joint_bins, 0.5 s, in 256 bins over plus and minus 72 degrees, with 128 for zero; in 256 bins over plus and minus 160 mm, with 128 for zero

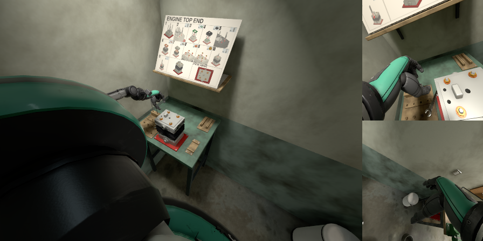R joints 25 69 24 112 74 -107 13, 378 -439 533, 0 0 -100, 100 0 0, 96, tips 15 -12 123, 21 106 124, 4 106 125, -13 107 122, -28 104 102. L joints -38 65 28 88 96 -28 -7, 424 565 209, 30 -25 -92, -93 -32 -21, 29, tips 15 -16 124, 15 -77 126, 6 -44 74, -10 -40 66, -21 -39 60. Torso joints 444. Base. Head 43 45. Camera 60 56 680, 52 48 -71, 68 -73 0

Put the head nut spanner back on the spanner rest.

128 128 128 128 128 128 128 255 128 128 128 128 128 128 128 128 128 128 128 128 128 128 128 113 120 130 131 105 144 172 78 128 128 128 128 128 128 128 128 128 128 128 128 128 128 128 127 128 128 128 128 128
